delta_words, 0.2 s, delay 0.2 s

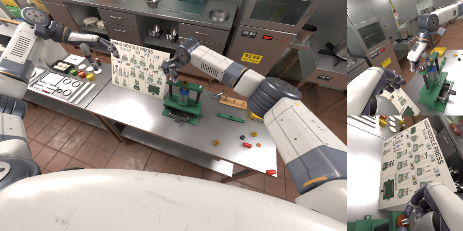R -17 493 532, 3 100 -5, -64 6 77, 11, tips 17 26 107, 18 59 108, 6 45 64, -10 42 57, -22 42 52. L -290 361 500, 39 90 -21, -84 26 -47, 90, tips 15 6 124, 20 -99 125, 4 -99 125, -12 -99 121, -28 -99 105. Base. Head 9 58. Camera 1504, 0 85 53, 100 0 0

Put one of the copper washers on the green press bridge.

R right 1 down 1 close 1t500500500i500500500m500500500r500500500l500500500 L right 0 open 1t500500500i500499500m500501500l500501500 B500500500 E500500
